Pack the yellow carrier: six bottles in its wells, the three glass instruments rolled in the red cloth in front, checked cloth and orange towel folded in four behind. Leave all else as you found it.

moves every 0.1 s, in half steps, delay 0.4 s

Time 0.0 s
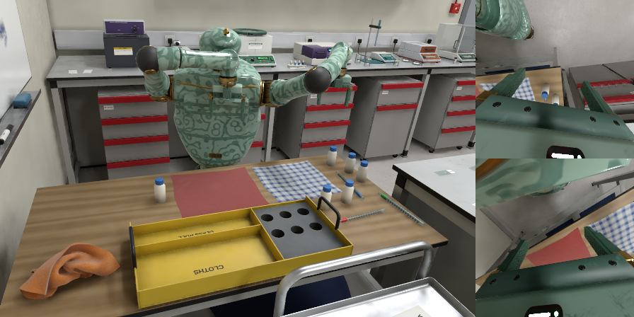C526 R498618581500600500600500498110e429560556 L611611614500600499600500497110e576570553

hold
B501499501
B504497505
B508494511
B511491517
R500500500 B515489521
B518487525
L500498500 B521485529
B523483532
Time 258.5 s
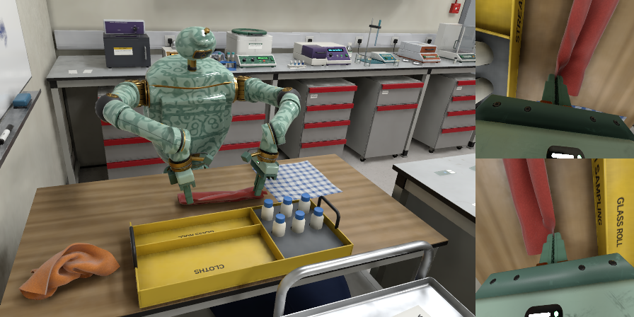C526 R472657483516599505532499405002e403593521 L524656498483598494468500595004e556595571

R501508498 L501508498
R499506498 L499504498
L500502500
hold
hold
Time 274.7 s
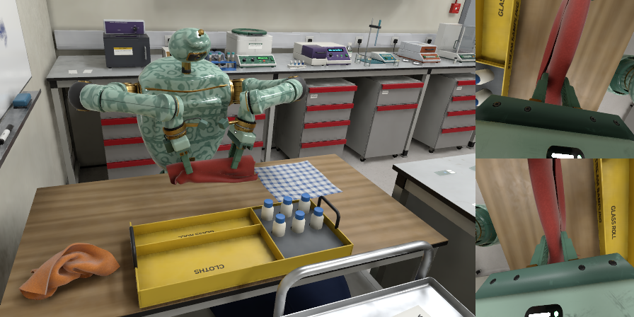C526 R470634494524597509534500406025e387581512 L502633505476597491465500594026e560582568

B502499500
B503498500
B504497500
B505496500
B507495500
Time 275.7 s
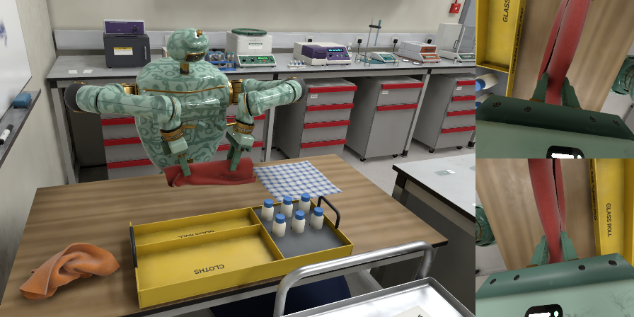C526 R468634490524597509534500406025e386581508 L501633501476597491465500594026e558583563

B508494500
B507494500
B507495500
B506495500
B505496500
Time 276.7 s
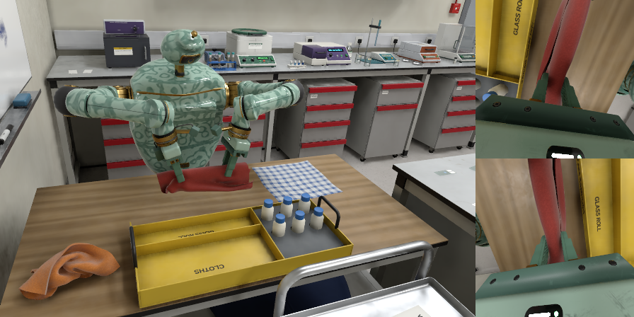C526 R465634480524597509535500406025e382581499 L497633491476597492465500594026e555583554

B503498500
B504497500
B505496500
L498496501499500502506 B506495501
B507494501
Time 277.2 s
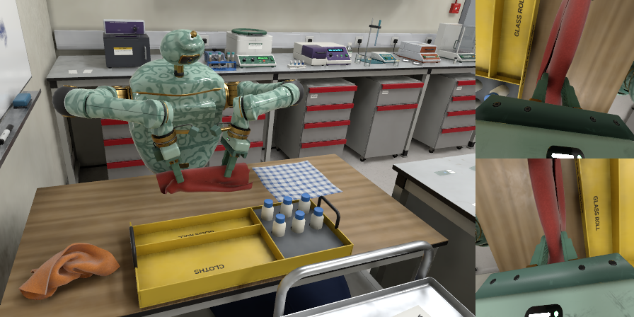C526 R465634479524597509535500406025e382581498 L497633491476597491465500594026e554583553

B507494500
B508494500
L498498501 B508494500
B508493500
B508493500
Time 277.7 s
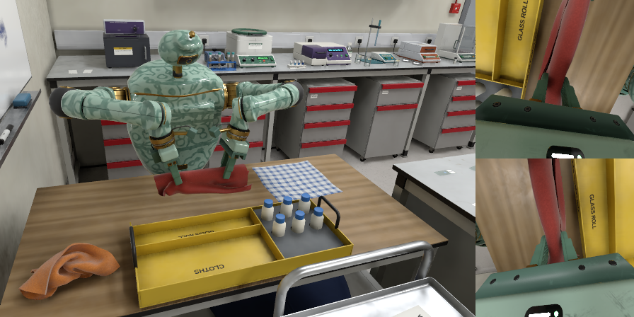C526 R464634476524597509535500406025e381581494 L496633487476597491465500594025e553583550

B508494500
B507495500
B506495500
B505495500
B504496500
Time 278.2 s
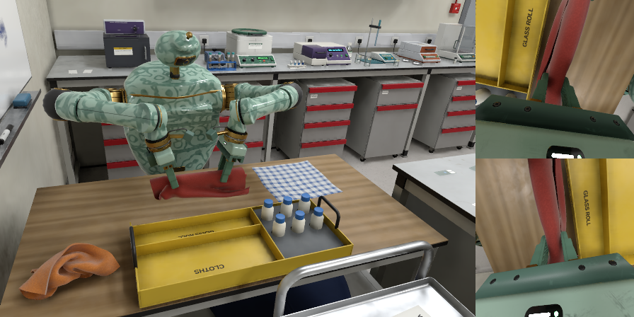C526 R462634471524597509535500406025e379581489 L494633482476597491465500594025e552583545

B503498500
B502499500
hold
B502498500
B504496500
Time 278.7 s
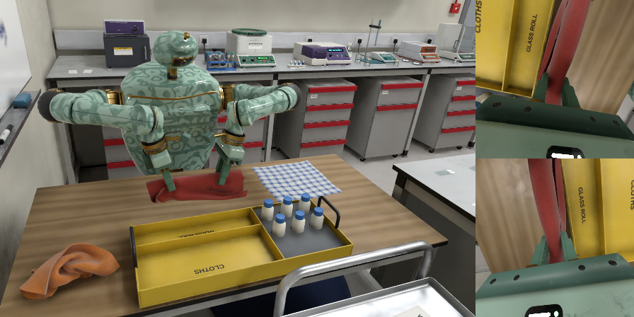C526 R460634467524597509535500406025e377581486 L492633478476597491465500594025e550583541

B506495500
B506496500
B504497500
hold
hold
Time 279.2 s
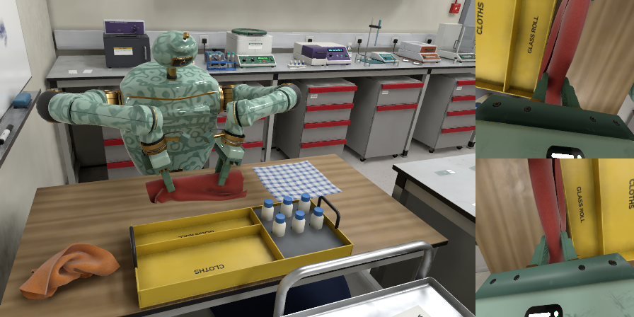C526 R460634466524597509535500406025e377581484 L492633477476597491465500594025e550583540

hold
hold
hold
hold
R501498502500500500500 L501498502500500500500
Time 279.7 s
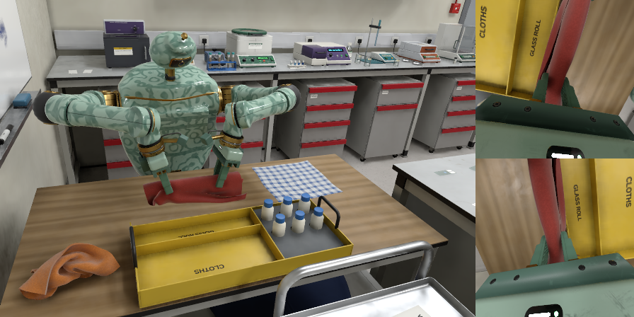C526 R459634464524597509535500406025e376581482 L491633475476597491465500594025e549583538

hold
hold
L498498501
hold
hold
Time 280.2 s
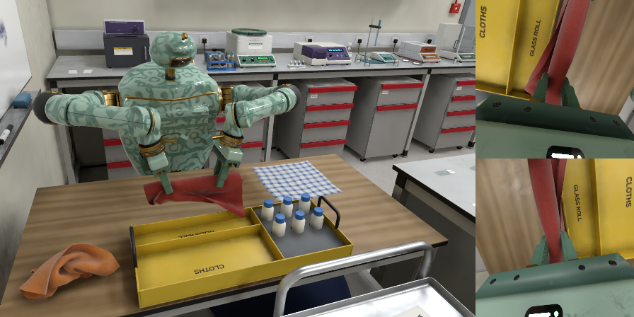C526 R459634464524597509535500406025e376581482 L491633475476597491465499594025e549583538

hold
hold
hold
hold
hold
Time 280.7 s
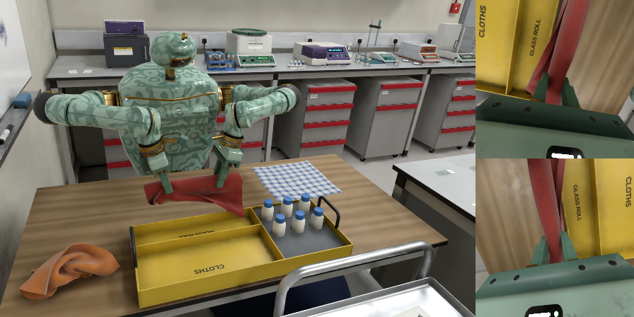C526 R459634463524597509534500406025e376581482 L491633475476597492465499594025e549583538

hold
hold
hold
hold
hold
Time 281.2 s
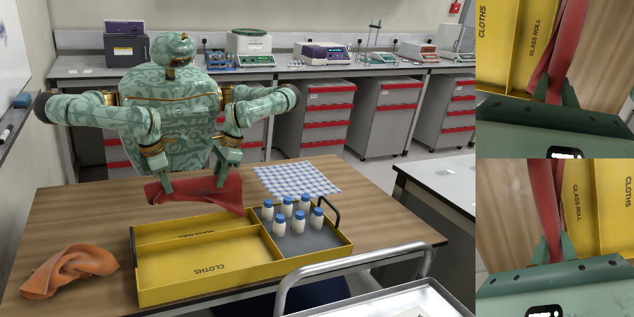C526 R459634463524597509534500406025e376581482 L491633475476597492465499594025e549583538

hold
hold
hold
hold
hold
hold
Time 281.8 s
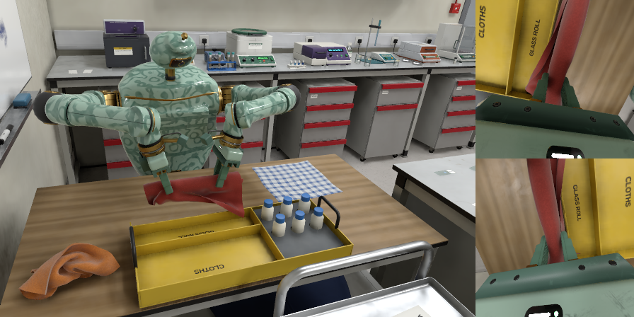C526 R459634463524597508534500406025e376581482 L491633475476597492465499594025e549583538

hold
hold
hold
hold
hold
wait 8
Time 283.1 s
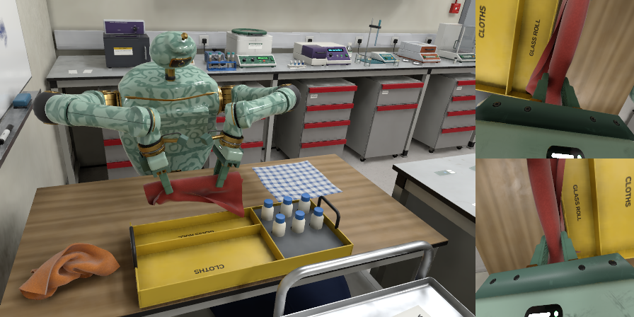C526 R459634463524597508534500406025e376581482 L491633475476597492465499594025e549583538

hold
hold
L500498500498500501506
hold
hold
R499500502 L500498500500498500500
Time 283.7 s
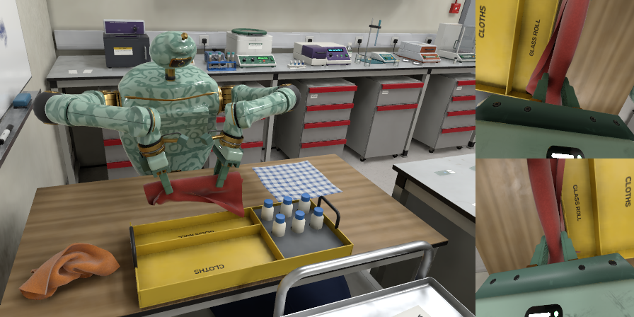C526 R459634463524597508534500406025e376581482 L491633475476597492465499594025e549583538

hold
hold
R501498502500500500496 L499500502500500500496
L499500502
R498498501500500500496 L499500502500500500496
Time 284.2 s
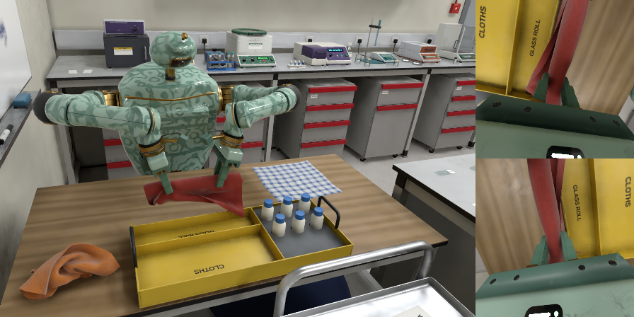C526 R459634463524597508534499406023e376581482 L491633475475597491465499594022e549583538

L501498502
R498498501500500500497 L501498502500500500497
hold
R501498502500500500497 L500498500500500500497
hold
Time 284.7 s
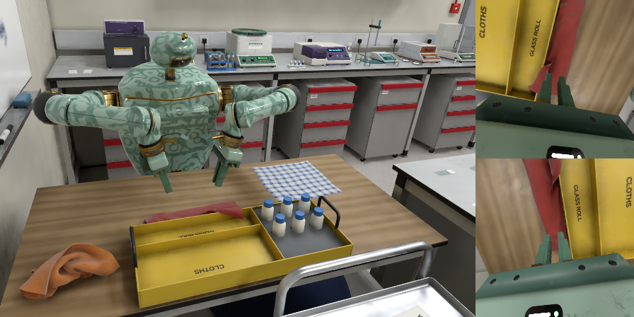C526 R459634464524597509535500406013e376581482 L491633475475597491465500594013e549583538

R501500502500500500497 L499500502500500500497
R500500500500500500540 L499500502500500500540
R500500500500500500540 L501498502500500500540
R499498502500500500540 L500498500500500500540
R499498502500500500537 L500498500500500500537
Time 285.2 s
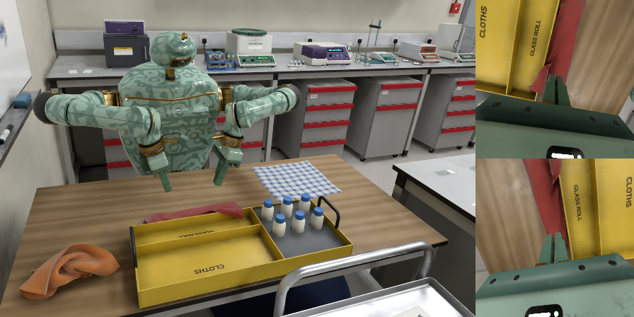C526 R459634464524597509535500406000e376581482 L491633475475597491465499594000e549583538

hold
hold
hold
hold
R502508508500500500497 L500508508500500500497
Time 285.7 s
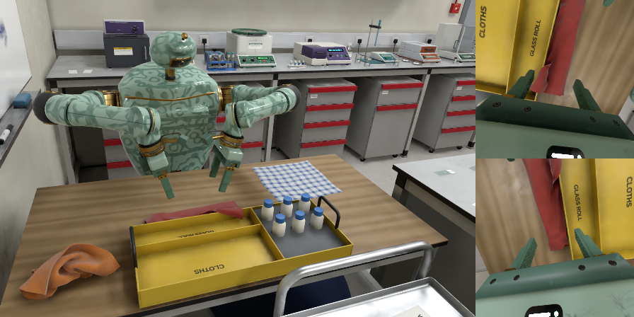C526 R459634464524597509535500406077e376581482 L491633475475597492465499594077e549583538

R505518513 L500518516499500498496
R506528517498498501496 L504526522498498499496
R507532521 L504530524
R508536523500498500496 L505534526500498500496
R507536521 L503536526
R506538517500498500496 L502538522500498500496
R505540513 L503540518
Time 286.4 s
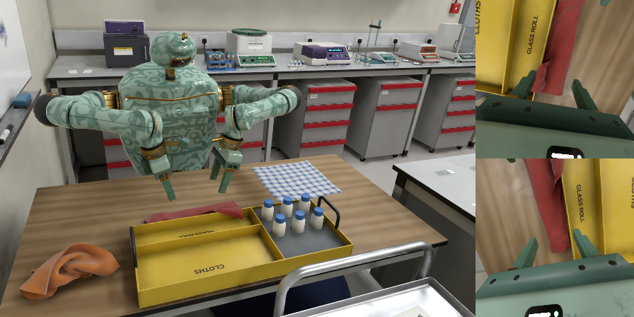C526 R460637466524597509535500406070e376583482 L492637477476597491464500593071e551584539

R502542508 L503544512
R501542504 L500544506
R501536502 L499538502
R499528502 L499528502
R499520502500500500497 L500520500500500500497
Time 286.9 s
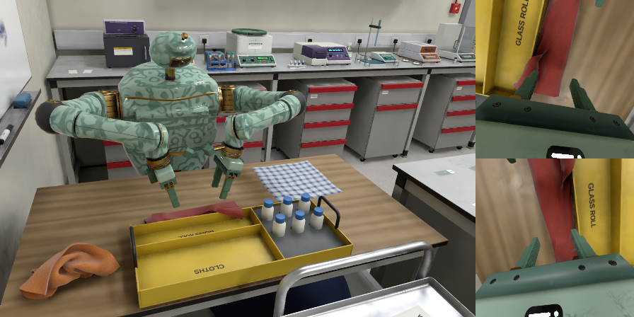C526 R462648470524597509537500407062e377588480 L493647483476597490463501593063e555590542

R498514501 L500514500
R500508500
hold
hold
hold
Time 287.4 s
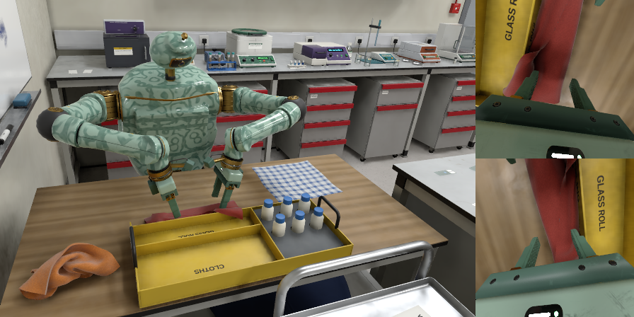C526 R462657471524597509537500407061e377593479 L493656484476597490463500593060e556595542

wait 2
L500500500
R500500500 L500502500
R502502499 L499504498
R502504499
L499502498
R500502500 L499502498
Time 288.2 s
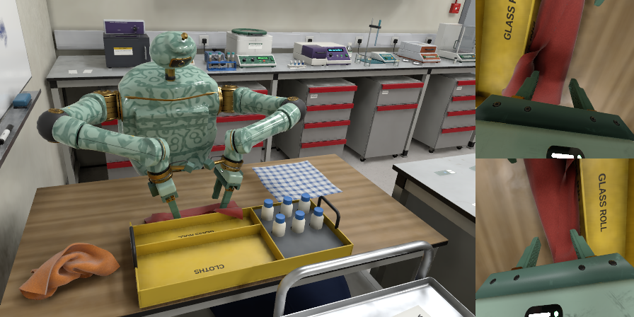C526 R462658471524597509537500407059e378593479 L493657483476597490463500593060e556595541

L498502501
R501502502 L498502501
R501502502 L498502501
R501502502 L500502500
R500502500 L500502500
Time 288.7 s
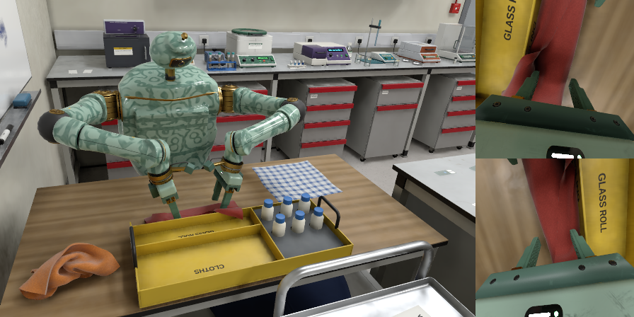C526 R462659470524597509537500407059e378594479 L493658483476597490463500593060e556596541

R501502502 L499502502
R501504502 L499504502
hold
R501502502 L500502500
R501502502 L498502501
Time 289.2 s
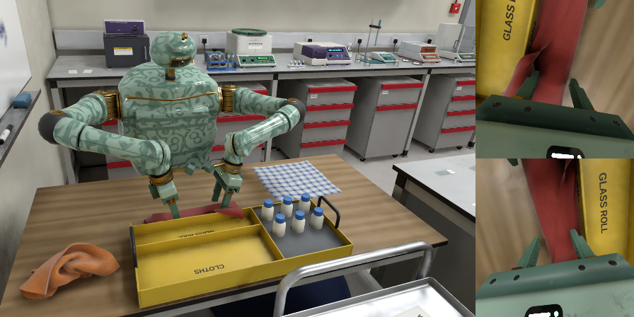C526 R462660470524597509537500407059e378594479 L493659482476597490463500593060e555596541

R501502502 L498502501
R501502502 L498502501
R501502502 L498502501
R501504502 L498504501
hold
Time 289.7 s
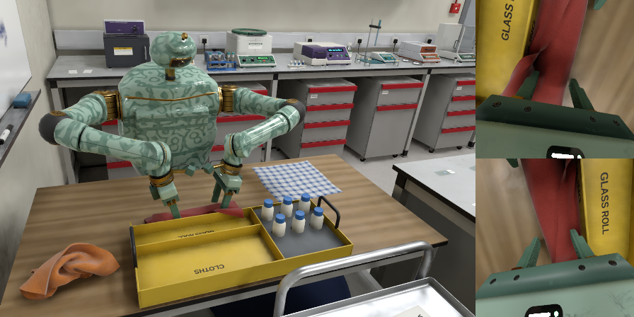C526 R463661470524597509537500407059e379595479 L492660483476597490463500593060e555597541

hold
hold
hold
hold
R498500501 L501500502
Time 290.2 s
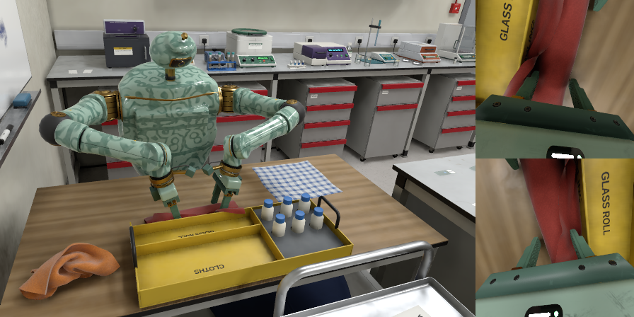C526 R463661470524597509537500407059e379595479 L492661482476597490463500593060e555597540

R498502501 L502502501
R496504501 L503504503
R496502499 L502504501
R496502501 L502504501
R498502501 L500504500
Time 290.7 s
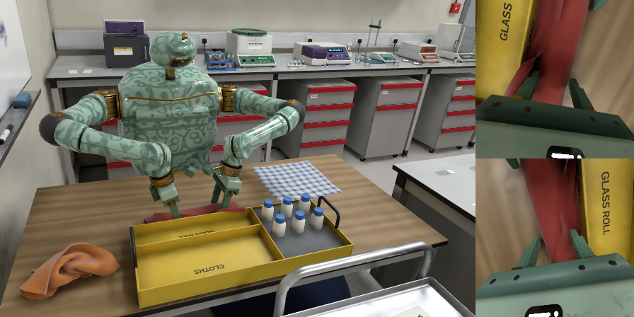C526 R463661470524597509537500407059e379595479 L492661482476597490463500593060e555597540

R501504502 L498504501
L498504501
L498504501
L498506501
R500502500
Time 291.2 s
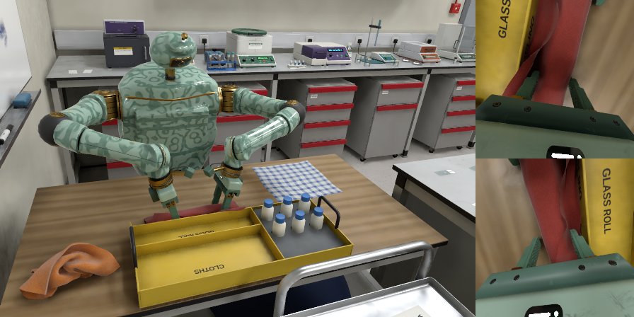C526 R462662470524597509537500407059e378596479 L493662483476597490463500593060e555598541

R500504500 L499504502
hold
hold
R501500502
hold
hold
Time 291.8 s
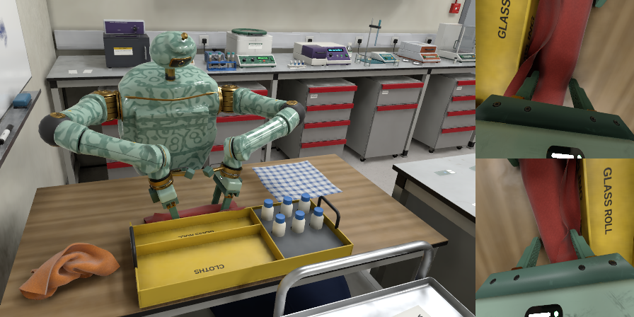C526 R462663470524597509537500407059e378596479 L492663482476597489463501593060e555598540

hold
R500502500
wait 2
R501504502
hold
R500502500500500500494 L498504501502500499494
R500502500
R501502502500500500493 L499504502502500501495
hold
R499504502
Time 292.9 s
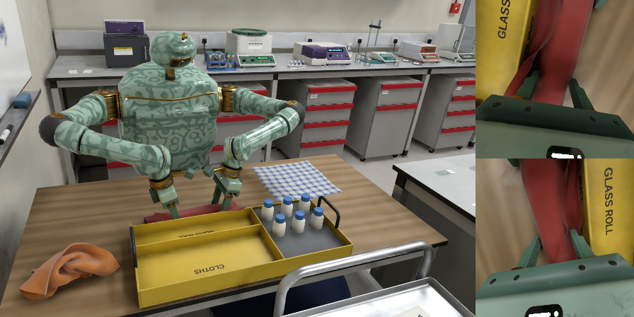C526 R462663471524597509537499407059e378596479 L492663482476597489463501593060e555598540

hold
L499506504
hold
R501504502502500501494 L499506502502500499494
R499504502 L499504502
R499506504502500501494 L499504504502500499494
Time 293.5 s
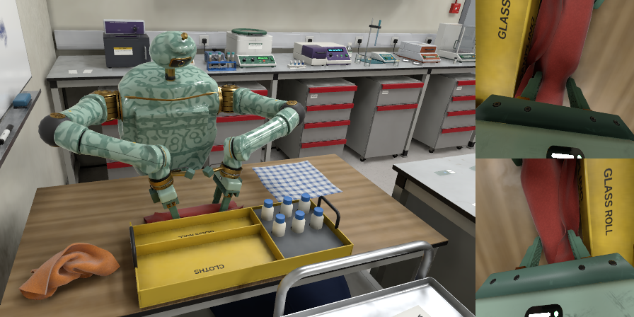C526 R463663471524597508537499407051e378596479 L492663482476597490463501593049e555598540

hold
R497506505500500500494 L499506504501500502494
hold
R499504502501500502494 L499504504502498499494
R499504502502500501500
